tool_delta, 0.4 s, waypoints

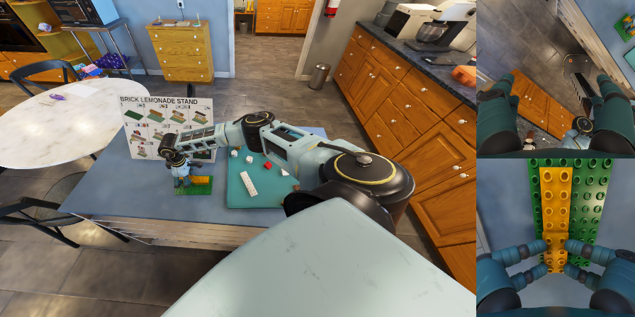R -226 621 359, 0 100 0, 1 0 -100, 20, tips 19 -18 109, 19 18 109, -19 18 109, -19 -18 109. L -464 82 -82, 0 100 0, 75 0 66, 112, tips 19 66 131, 19 -66 131, -19 -66 131, -19 66 131. Base. Head -41 52. Camera 646, 0 79 61, 100 0 0

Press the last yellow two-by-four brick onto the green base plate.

R501500503500501501485t500504498i500491495m500492495r500508495 L500500500500500500500 B500500500 E501500
